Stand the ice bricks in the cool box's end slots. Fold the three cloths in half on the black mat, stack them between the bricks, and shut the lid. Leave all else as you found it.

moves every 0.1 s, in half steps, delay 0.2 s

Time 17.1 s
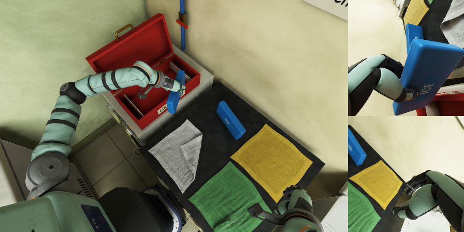C564 R561629246500600500576500566038t513514604i518565605m504565605e544597156 L488658356512586549403500523025t513482605i518445606m503445605e389634339

L438494494498464501500
L436494495500464500500
L439494496500464500500
L439494496499462503500
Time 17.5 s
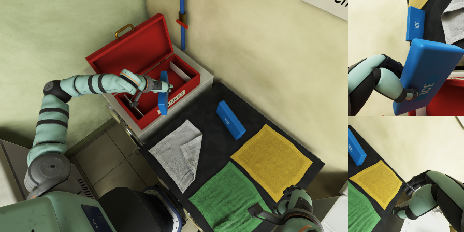C564 R561629246500600500576500566038t513514604i518565605m504565605e544597156 L474658356499587550400501496025t513482605i518445606m503445605e379629337

L437494497499462503500
L437494497500464500500
L439494496500464500500
L439494496500464500500
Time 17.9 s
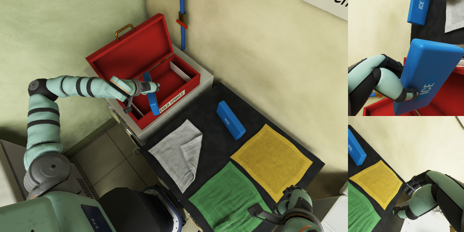C564 R561629246500600500576500566038t513514604i518565605m504565605e544597156 L460658355485587547405500469025t513482605i518445606m503445605e371622334

L438496499498464501500
L440500497499468503500m501507498
L444502497501472502500
L452504497500476500500
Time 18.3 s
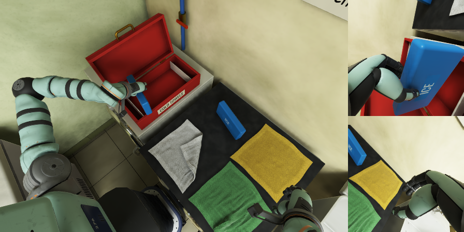C564 R561629246500600500576500566038t513514604i518565605m504565605e544597156 L447659355473587542416500445025t513482605i518445606m503445605e365616331

L459504497498482501500
L472502498498490501500
L482500498500494500500
L491498497
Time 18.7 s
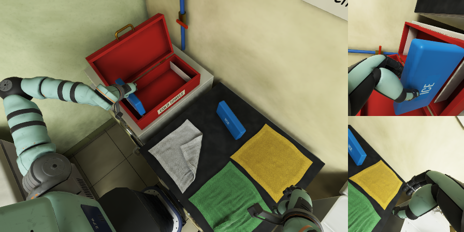C564 R561629246500600500576500566038t513514604i518565605m504565605e544597156 L438661355468587537424500435025t513482605i518445606m504444605e360611327

hold
hold
hold
hold
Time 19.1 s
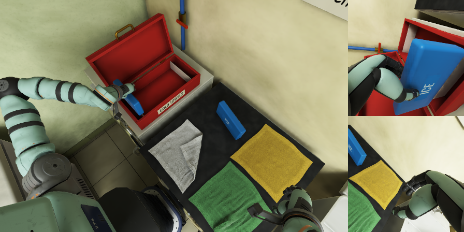C564 R561629246500600500576500566038t513514604i518565605m504565605e544597156 L437661355467587537425500434025t513482605i518445606m504444605e360610327

hold
L502494496
hold
hold
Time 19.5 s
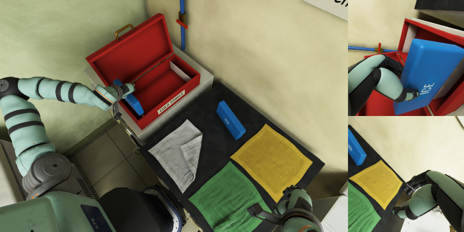C564 R561629246500600500576500566038t513514604i518565605m504565605e544597156 L437661355467587537425500434025t513482605i518445606m504444605e360611327

hold
L495494496498500501500
L491494494497498499500
L488496493494498499500
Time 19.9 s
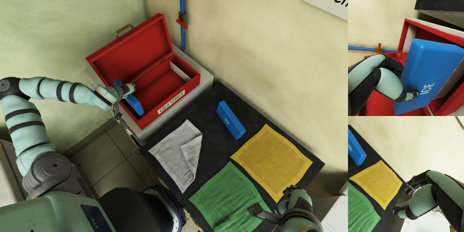C564 R561629246500600500576500566038t513514604i518565605m504565605e544597156 L437662355467587537425499434025t513482605i518445606m504444605e360610327

L485500493493498497500
L488504496
L492508496497500499500
L492506496498500501500
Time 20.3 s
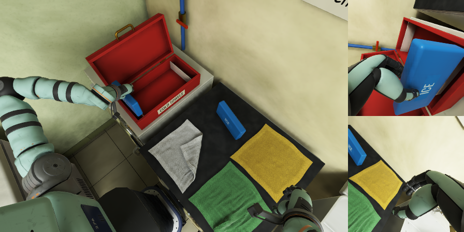C564 R561629246500600500576500566038t513514604i518565605m504565605e544597156 L434663354468589533426498433025t513482605i518445606m504444605e358607325

L491504497501500502500
L494504495505500504500
L498504489507500507500
L500508490507500507500
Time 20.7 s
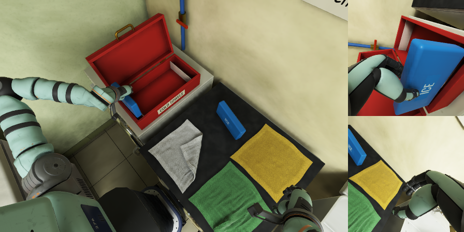C564 R561629246500600500576500566038t513514604i518565605m504565605e544597156 L433665354466588534426498433025t513482605i518445606m504444605e357607325

L503510491506500505500
L503512491
L502512492501500502500
L500514493
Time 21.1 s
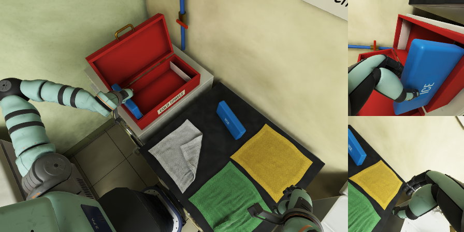C564 R561629246500600500576500566038t513514604i518565605m504565605e544597156 L433669353463585537426498433025t513482605i518445606m504444605e360612327

L499518496
L499524498
L499528498
L499528498
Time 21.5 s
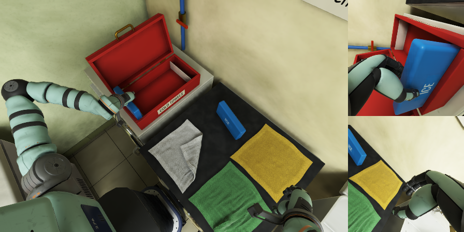C564 R561629246500600500576500566038t513514604i518565605m504565605e544597156 L434674352463585538426497433025t513482605i518445606m504444605e361616329

L499528498t503474491
L499524498
L499518498
L501510497
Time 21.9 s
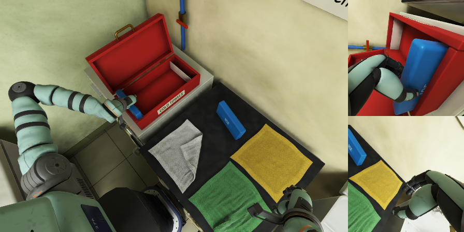C564 R561629246500600500576500566038t513514604i518565605m504565605e544597156 L434681353463585537426497433025t514482604i518445606m504444605e361621330

L501504497
hold
hold
hold
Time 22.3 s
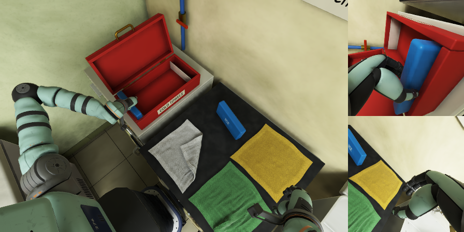C564 R561629245500600500576500566038t513514604i518565605m504565605e544597156 L434683353463585537426497433025t512482604i518445606m504444605e362623330

L497500499t503480495i499514495m500506498
Lt501493499i500505499m500502499
Lt500501500i500499500m500499500
Li500499500m500499500
L498498497t501502500i500499500m500499500
L498498497t502503500i500498500m500498500
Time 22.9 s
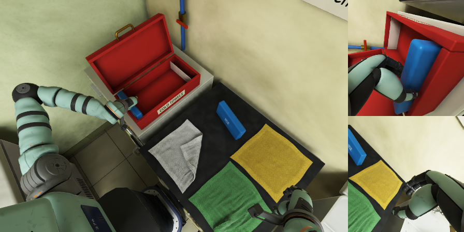C564 R561629245500600500576500566038t513514604i518565605m504565605e544597156 L434683353462585537426497433028t511483604i518443606m504442606e362623330

Lt502505500i500493500m500495500
Lt502510500i500488500m500490500
Lt503514500i500487500m500487500
Lt503514499i500491499m499490499
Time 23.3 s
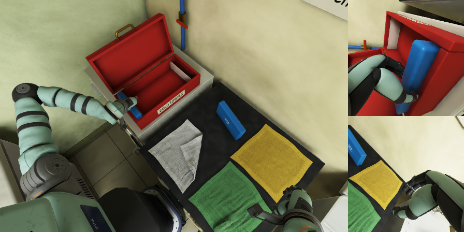C564 R561629245500600500576500566038t513514604i518565605m504565605e544597156 L434683353463585537426497433035t511486604i518439606m504439606e362623330

Lt501504500
Lt499498500
Lt499495501
L499490498
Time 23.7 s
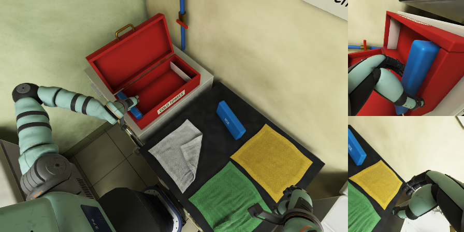C564 R561629245500600500576500566038t513514604i518565605m504565605e544597156 L434684353463585537426497433058t514499604i518428605m503428605e362623330

L501482497
L505468494t500499500
L513458491
L529450485502500499500
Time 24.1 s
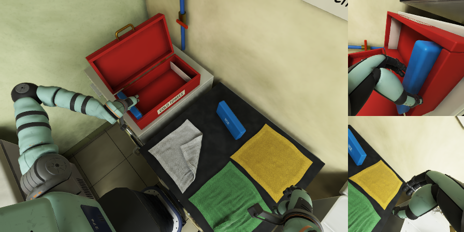C564 R561629245500600500576500566038t513514604i518565605m504565605e544597156 L434681352463585537426497433055t513494605i518427605m503427605e362621330

L547448480503502498500
L566456479502506496500
L582468478503510493500
L592480478506512491500
